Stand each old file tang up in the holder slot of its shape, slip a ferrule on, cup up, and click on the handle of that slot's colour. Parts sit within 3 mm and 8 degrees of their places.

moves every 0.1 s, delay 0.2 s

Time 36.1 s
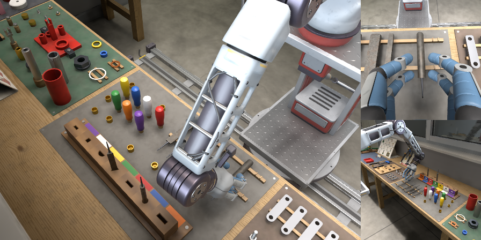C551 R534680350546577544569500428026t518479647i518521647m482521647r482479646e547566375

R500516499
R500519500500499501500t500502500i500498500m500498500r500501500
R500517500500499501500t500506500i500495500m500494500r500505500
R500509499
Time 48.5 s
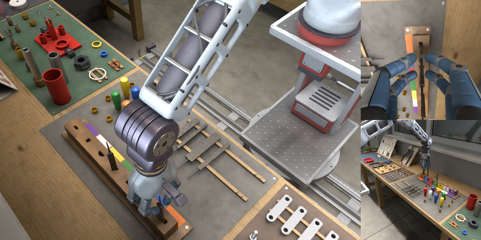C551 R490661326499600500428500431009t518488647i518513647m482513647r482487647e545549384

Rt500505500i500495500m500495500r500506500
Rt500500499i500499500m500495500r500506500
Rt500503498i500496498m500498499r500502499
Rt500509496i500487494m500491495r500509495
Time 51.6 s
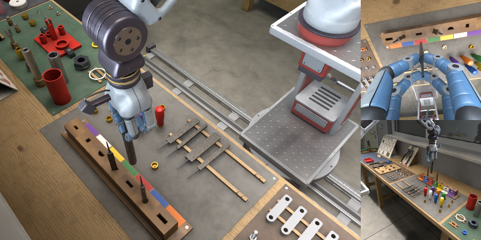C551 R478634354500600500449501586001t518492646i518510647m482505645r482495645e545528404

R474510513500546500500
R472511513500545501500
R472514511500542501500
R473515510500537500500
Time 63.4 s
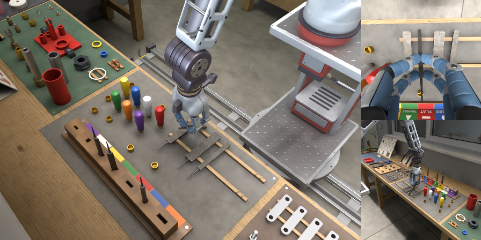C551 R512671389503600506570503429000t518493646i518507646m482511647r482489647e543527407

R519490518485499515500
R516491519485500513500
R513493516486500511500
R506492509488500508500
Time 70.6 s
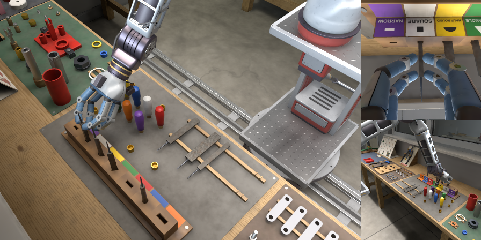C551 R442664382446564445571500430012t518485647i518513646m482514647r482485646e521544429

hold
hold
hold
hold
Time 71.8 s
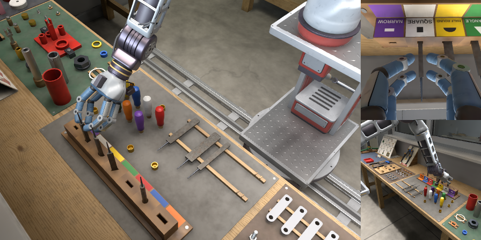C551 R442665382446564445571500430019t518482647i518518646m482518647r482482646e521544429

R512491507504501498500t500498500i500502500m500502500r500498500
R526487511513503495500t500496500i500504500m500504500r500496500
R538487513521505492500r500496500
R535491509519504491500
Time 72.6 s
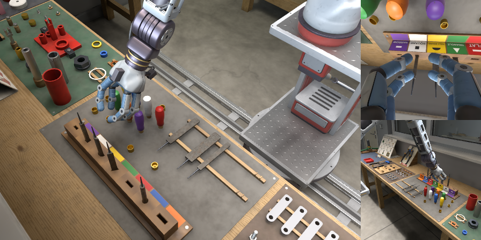C551 R459660388453583471567512427027t518478647i518521646m482522647r482478646e533528425

R517502499510502494500
R515501501511502495500
R518503501514502492500
R524505499518502486500
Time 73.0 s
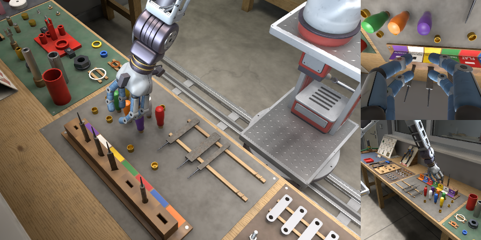C551 R466661389461591486567518428027t518478647i518522646m482522647r482478646e537526420

R529508497520502481500
R533511496522503476500
R537517496524505470500
R538523495523507466500
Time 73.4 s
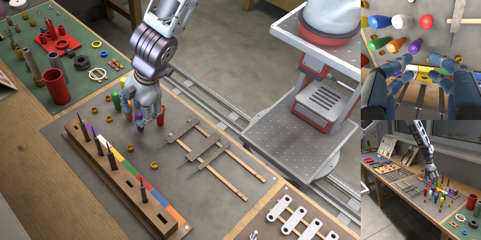C551 R477663389481597513569522431027t518478647i518522646m482522647r482478646e539528413

R536530494521508464500
R528530495516507469500
R518525498509505479500
R509515500504503488500
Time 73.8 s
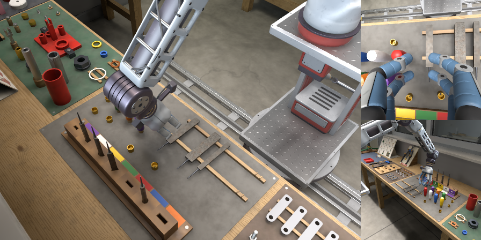C551 R494673388530585542570510430027t518478647i518522646m482522647r482478646e531550400

R503508500502501495500
hold
hold
hold
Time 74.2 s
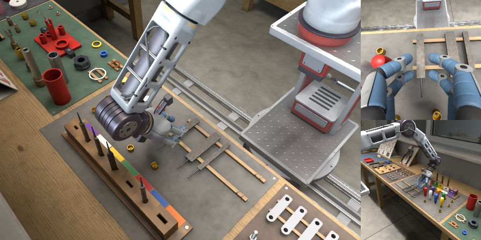C551 R498678387544577546569504428027t518478647i518522646m482522647r482478646e526566397

hold
R500505500
R500510500
R499516500
R499519500t500502500i500499500m500498500r500502500
R500516500t500505500i500495500m500495500r500505500
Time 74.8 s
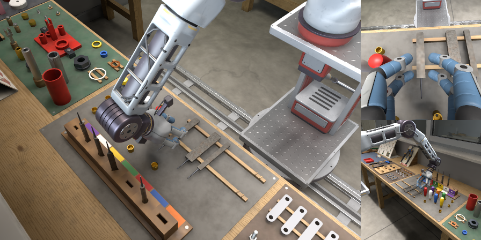C551 R498681387544577546569504428027t518478647i518522646m482522647r482478646e526570397

R500509500t500505500m500495500
R500504500t500504500i500495500m500496500r500504500
Rt500504499i500495499m500495499r500505499
Rt500508497i500490496m500488496r500511496
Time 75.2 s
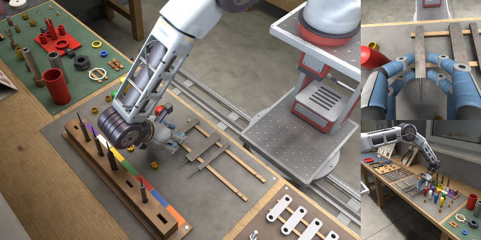C551 R498687387544577546569504428019t518482647i518518646m482518647r482482647e525573396

Rt500499500i500500501m500498500r500502500
Rt500497501i500503501
Rr500502500
hold
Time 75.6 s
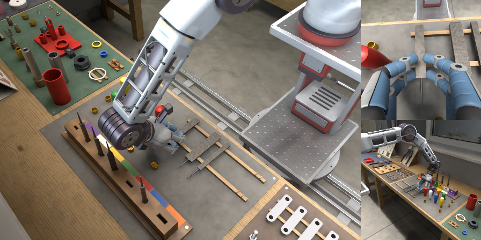C551 R498687387544577546569504428007t518488645i518511645m482516647r482483647e525573396

Rr500503499
Rm500497499r500504499
R500499500499500501500
R500496501498500502500r500504499
R502490502495500505500r500504499
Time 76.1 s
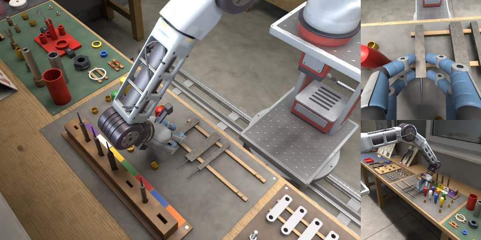C551 R498687387544577546569504428015t518484646i518516646m482517647r482483647e525573396

R504485504491500509500m500496498
R506479506487500513500r500505499
R508477508485500516500
R511476510484500517500m500495498
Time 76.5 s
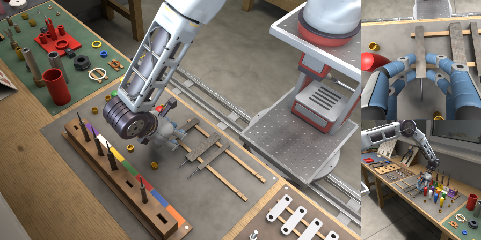C551 R498684388538584540569504427015t518484646i518516646m482517647r482483647e527562398

R513477512484500517500
R515479514485500517500r500505498
R517482515486500518500
R519484516486499518500m500494499
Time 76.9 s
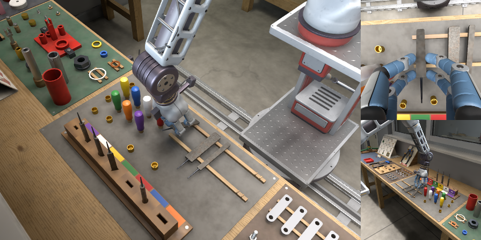C551 R502675392515597519568504427015t518484646i518516646m482517647r482483647e536536407

R520486517486499517500
R520489518486499515500r500506498
R519491518485500514500m500494498
R516493518485500512500
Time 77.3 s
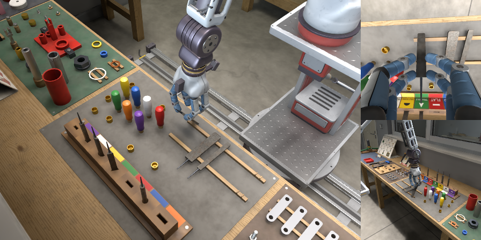C551 R509668398489599498567506426015t518484646i518516646m482517647r482483647e546519417

R512493514487499510500
R505491504490499508500m500493497
R498489495493500506500r500507497
R489487484495500504500
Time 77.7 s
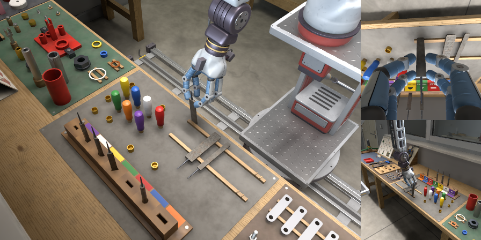C551 R516664405472593477567502426015t518484646i518516646m482517647r482483647e548513426

R482484475495500504500m500493498
R477483466494499506500
R472483460493499507500
R469485455493499508500
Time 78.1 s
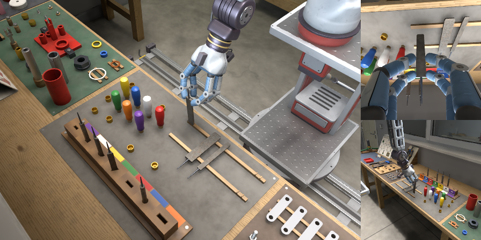C551 R512658399465588469567501426015t518484646i518516646m482517647r482483647e551511426

R467488452492499509500
R466491451491499509500m500492497r500507497
R465494452491499509500
R466496455492500508500
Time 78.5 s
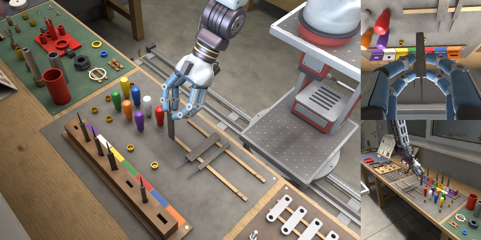C551 R497651377454578458568500427015t518484646i518516646m482517647r482484646e551514418

R469498458493500507500r500508498
R473499465494499506500m500492497
R478501473496499505500
R484501481497500503500
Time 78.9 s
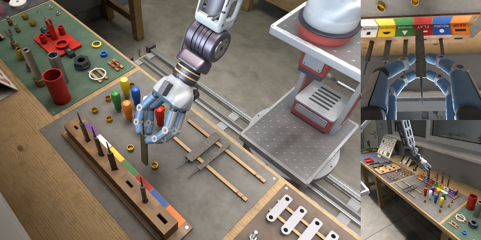C551 R484649359447569450569500427015t518484646i518516646m482516647r482483646e548520412

R490501487498500502500m500491497
R495500494r500509497
R498500498
hold
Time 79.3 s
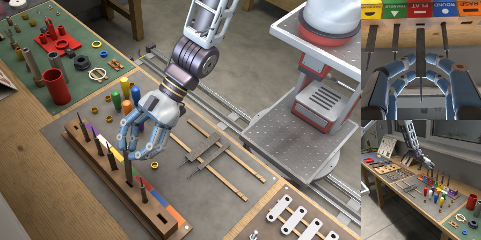C551 R476649350445564447569500428015t518484646i518516646m482516646r482483647e545526407

hold
hold
Rr500510497
R500500500
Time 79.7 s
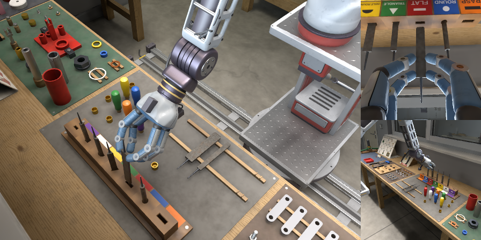C551 R476649349444564446569500428015t518484646i518516646m482516646r482483647e545526407

R501502500500501500500m500491498
R501503500500502500500
R501504500500502500500
R501505501500502500500m500490497
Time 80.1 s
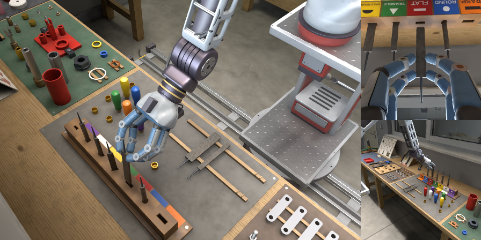C551 R476650349444564447569500427015t518484646i518516646m482517647r482484647e545526407

R502508501500503500500
R502509500
R501508499m500489496
R500504500r500510497
